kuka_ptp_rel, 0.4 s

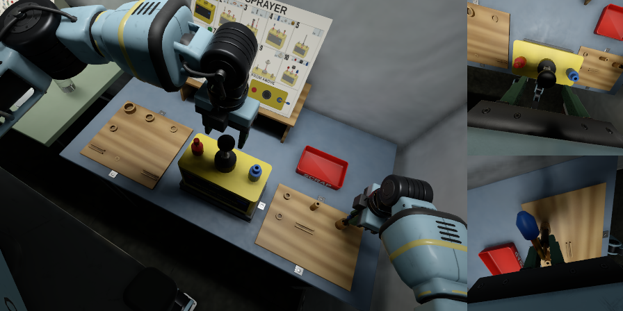R joints 113 57 -104 75 93 -74 104, 557 -455 99, -1 0 -100, -100 -7 1, 16. L joints 130 1 -86 78 -78 96 -98, 477 -66 318, -1 0 -100, 7 -100 0, 70. Torso joints 408. Base. Camera 222 -203 769, 43 19 -88, 49 -87 6

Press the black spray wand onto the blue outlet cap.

R: PTP_REL {A1 7.23, A2 1.15, A3 0.89, A4 8.41, A5 0.82, A6 -7.22, A7 6.94}
R: GRIP(0.0)
L: PTP_REL {A1 1.45, A2 12.02, A3 2.49, A4 15.81, A5 2.94, A6 1.79, A7 4.57}
L: GRIP(90.3)
